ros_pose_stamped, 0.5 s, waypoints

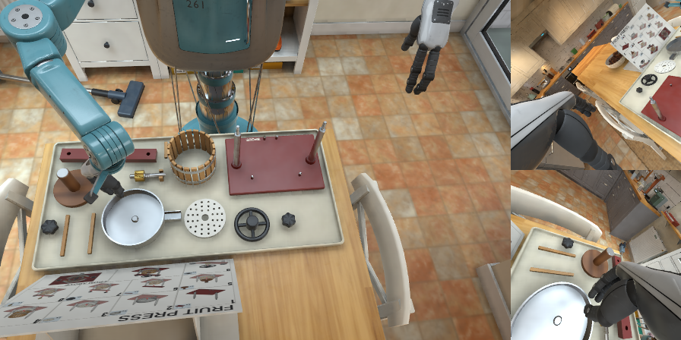R 550 -248 87, 15 22 -96, -56 -78 -27, 13, tips 16 34 123, 21 60 124, 4 63 124. L 424 390 329, 0 0 -100, -98 17 0, 96, tips 15 12 123, 21 -106 124, 4 -106 125. Base. Camera 932 -12 860, -47 10 -88, 10 99 6
right_pose: {position: {x: 0.5496, y: -0.2475, z: 0.0868}, orientation: {x: -0.943, y: 0.302, z: -0.039, w: 0.132}}
right_gripper: {position: 0.0131}
right_thumb: {thumb_x: 0.0156, thumb_y: 0.0335, thumb_z: 0.1229}
right_index: {index_x: 0.0208, index_y: 0.0599, index_z: 0.1242}
right_middle: {middle_x: 0.0042, middle_y: 0.0634, middle_z: 0.1243}
left_pose: {position: {x: 0.4239, y: 0.3904, z: 0.3294}, orientation: {x: -0.642, y: 0.766, z: 0.000, w: 0.002}}
left_gripper: {position: 0.0960}
left_thumb: {thumb_x: 0.0152, thumb_y: 0.0120, thumb_z: 0.1231}
left_index: {index_x: 0.0212, index_y: -0.1057, index_z: 0.1242}
left_middle: {middle_x: 0.0041, middle_y: -0.1062, middle_z: 0.1253}
base: {forward: 0.0000, left: 0.0000, turn_left: 0.000}

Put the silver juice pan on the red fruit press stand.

right_pose: {position: {x: 0.5493, y: -0.2473, z: 0.0873}, orientation: {x: -0.944, y: 0.299, z: -0.040, w: 0.132}}
right_gripper: {position: 0.0219}
right_thumb: {thumb_x: 0.0154, thumb_y: 0.0278, thumb_z: 0.1239}
right_index: {index_x: 0.0211, index_y: 0.0649, index_z: 0.1251}
right_middle: {middle_x: 0.0041, middle_y: 0.0660, middle_z: 0.1250}
left_pose: {position: {x: 0.4240, y: 0.3902, z: 0.3291}, orientation: {x: -0.646, y: 0.763, z: 0.001, w: 0.002}}
base: {forward: -0.0002, left: 0.0007, turn_left: 0.000}
